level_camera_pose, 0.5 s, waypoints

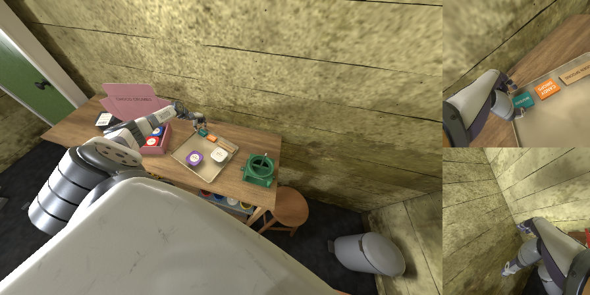R 554 356 -128, 25 37 90, 94 -33 -13, 96, tips 15 -12 123, 21 106 124, 4 106 125, -13 107 122, -28 104 102. L -124 693 646, 19 97 -16, -62 0 -78, 30, tips 15 -16 124, 15 -78 125, 6 -43 75, -10 -40 67, -21 -39 60. Base. Head 36 54. Camera 753, 0 81 58, 100 0 0
R638589218525537590594467487096t500500500i500500500m500500500r500500500l500500500 L469673411519597484438500422030t500500500i500500500m500500500r500500500l500500500 B500500500 E500500

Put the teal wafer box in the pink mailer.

L469683412519597484437500422030i500501500r500500499
